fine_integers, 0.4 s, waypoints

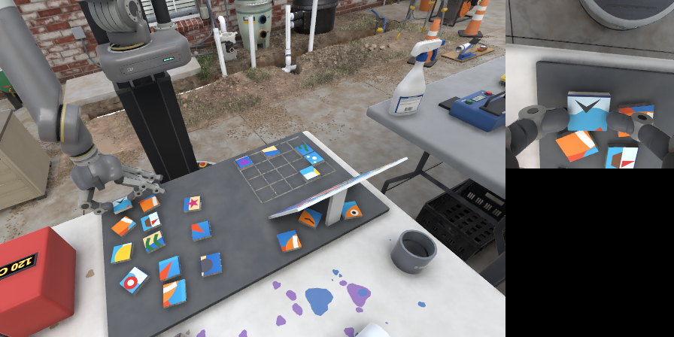R 461 -206 44, 0 4 -100, 0 100 4, 39, tips 0 -34 158, 30 119 162, 0 28 161, -30 115 165. Base. Camera 1075 -62 590, -66 30 -69, 48 87 -8
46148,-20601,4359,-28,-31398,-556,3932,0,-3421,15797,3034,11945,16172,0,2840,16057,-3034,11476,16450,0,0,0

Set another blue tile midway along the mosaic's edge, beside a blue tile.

48823,-13551,5838,-7381,-30608,-426,2442,0,-3244,15718,3034,11943,16186,0,2513,15953,-3034,11482,16443,0,0,0
